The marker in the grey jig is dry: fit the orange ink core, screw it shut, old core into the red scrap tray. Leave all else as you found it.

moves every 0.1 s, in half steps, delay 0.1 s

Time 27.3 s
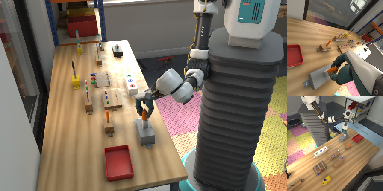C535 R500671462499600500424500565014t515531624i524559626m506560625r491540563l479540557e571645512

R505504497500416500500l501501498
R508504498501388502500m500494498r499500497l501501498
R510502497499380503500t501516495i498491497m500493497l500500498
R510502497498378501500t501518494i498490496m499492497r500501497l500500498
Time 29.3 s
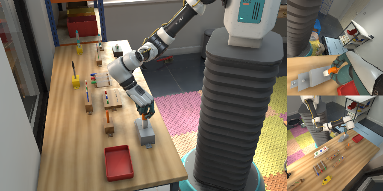C535 R500671462501600500595499469015t516530624i524560626m506560625r490542556l478542551e526629532

R511480492496504505500t499491500i500512499m500511500r500499502l500499501
R510484497496562505500t499491500i500513499r500497503l501498505
R509486500496598505500t500496500i500508499r500499506l500499503
R507488501497610506500t500501500i500501500r500499504l501498506
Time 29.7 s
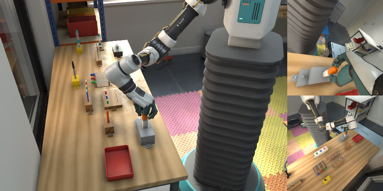C535 R501671462502600501589499454035t515521624i524572625m506570625r490540558l478540554e523627543

R506492499498608505500t500502500m501500500r500500503
R504498498499604503500r500500502
R505500497501598502500r500500502l500500502
R506502499501594502500r500500502
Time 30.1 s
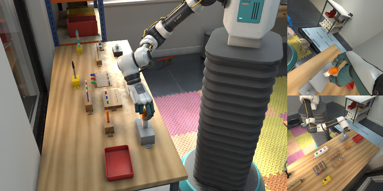C535 R501670462501600500536499407033t515522624i524571625m507571625r490540563l479539558e524624562

R506506499501594502500r500500502
R506506499500596500500r500500502
R511508499500602500500
R512508496501606502500
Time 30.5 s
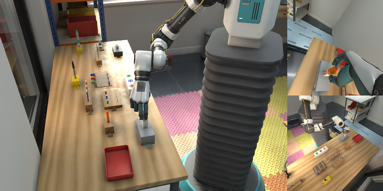C535 R500670462501600499471499404033t515522624i524571625m507571625r490540565l478539559e541637561

R514508493503610501500
R514508493503614501500
R512506493503616501500
R509506495503616501500
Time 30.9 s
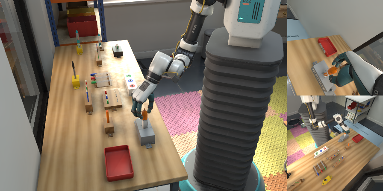C535 R500670463501600499412500452033t515522624i524571625m507571625r490540566l478539559e568649539

R507504496503618501500
R508504498503616501500t500505500i500495500m500496500
R510502497501618502500
R508502498504604503500i500495500m500496500
